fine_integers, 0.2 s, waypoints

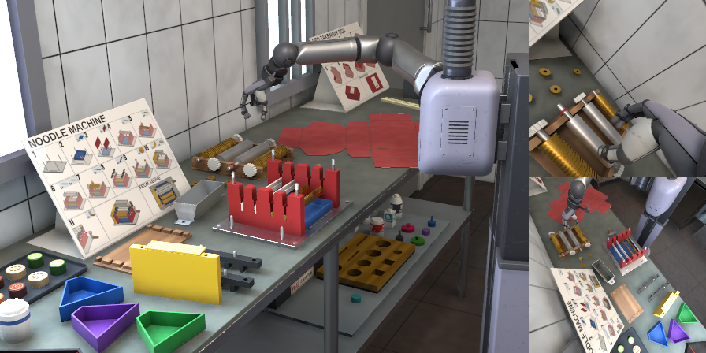R 583 -319 164, 0 1 -100, 95 -31 0, 38, tips 12 14 105, 20 64 105, 6 65 106, -8 34 55. Base. Camera 138 1608 714, 20 -92 -35, -98 -20 -3
58340,-31898,16418,-25421,-18349,-36,3801,1227,1393,10471,1969,6440,10545,572,6468,10573,-823,3392,5517,0,0,0

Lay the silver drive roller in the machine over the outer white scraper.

60554,-35818,9632,-25399,-18499,21,3813,1241,1398,10469,1966,6445,10543,569,6473,10569,-823,3407,5508,1,-69,5
